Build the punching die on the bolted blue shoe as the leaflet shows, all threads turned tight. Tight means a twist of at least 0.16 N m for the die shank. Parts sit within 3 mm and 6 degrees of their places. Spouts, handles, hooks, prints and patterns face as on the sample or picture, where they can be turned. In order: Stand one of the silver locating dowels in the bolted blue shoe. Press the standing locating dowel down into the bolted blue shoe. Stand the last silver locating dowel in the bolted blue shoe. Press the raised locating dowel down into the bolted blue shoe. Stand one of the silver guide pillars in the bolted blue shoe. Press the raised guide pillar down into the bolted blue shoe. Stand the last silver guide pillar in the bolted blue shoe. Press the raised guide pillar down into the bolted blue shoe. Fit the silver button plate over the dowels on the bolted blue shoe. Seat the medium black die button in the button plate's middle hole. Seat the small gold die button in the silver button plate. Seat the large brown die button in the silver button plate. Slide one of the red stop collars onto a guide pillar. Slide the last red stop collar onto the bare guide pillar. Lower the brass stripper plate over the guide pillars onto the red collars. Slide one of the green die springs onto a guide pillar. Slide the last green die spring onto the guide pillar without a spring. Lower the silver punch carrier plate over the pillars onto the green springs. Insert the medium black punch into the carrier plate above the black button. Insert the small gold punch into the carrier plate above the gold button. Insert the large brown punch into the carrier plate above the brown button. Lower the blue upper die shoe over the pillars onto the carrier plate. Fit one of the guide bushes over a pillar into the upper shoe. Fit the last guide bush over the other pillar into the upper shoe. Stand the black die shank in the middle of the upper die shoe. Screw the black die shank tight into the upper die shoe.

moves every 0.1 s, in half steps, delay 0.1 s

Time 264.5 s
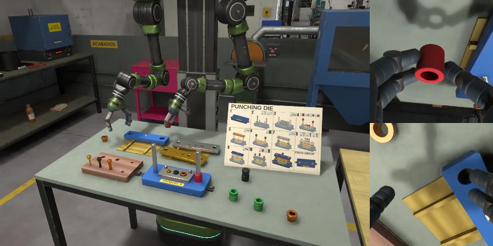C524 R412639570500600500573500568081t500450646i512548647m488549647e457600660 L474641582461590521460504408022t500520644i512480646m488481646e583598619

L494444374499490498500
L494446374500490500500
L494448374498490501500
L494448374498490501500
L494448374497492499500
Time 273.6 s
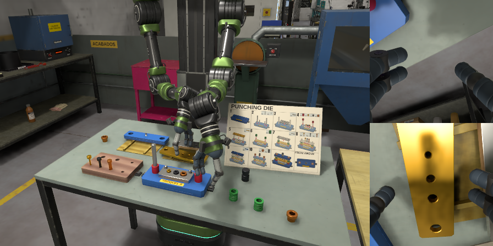C524 R495648525500600500548500588081t500450646i512549647m488549647e462598617 L520631443489599497557504418052t500535645i512466646m488466647e538575544

L602552546510464488500
L584550544509468488500
L560544536
L538538529502488495500
L520524518
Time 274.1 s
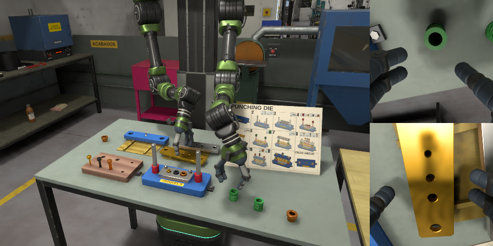C524 R495648525500600500548500588081t500450646i512549647m488549647e462599617 L540642451496600502576504435052t500535645i512466646m488466647e544579547

L508510510
hold
hold
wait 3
R497498503 L495496504
hold
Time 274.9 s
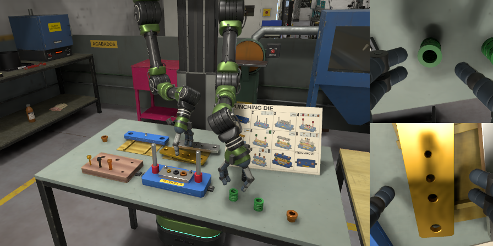C524 R495648525500600500548500588081t500450646i512549647m488549647e462599617 L543645453498600502577503436052t500535645i512466646m488466647e545581549

hold
hold
hold
R497508503t500504500i500495500m500495500
R497518503
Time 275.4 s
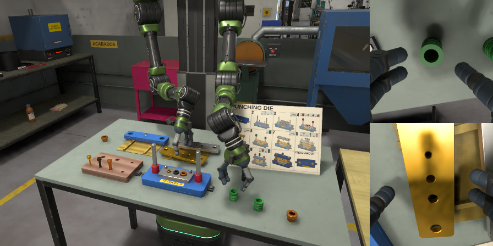C524 R495648525500600500548500588081t500450646i512548647m488548647e462599617 L542645453498600502577503436052t500535645i512466646m488466647e544581549

R497528503t500504500m500495500
R497532503t500504500i500495500m500495500
R499532503t500505500i500495500m500495500
R499528503i500495500m500495500
R499520503t500505500i500495500m500495500
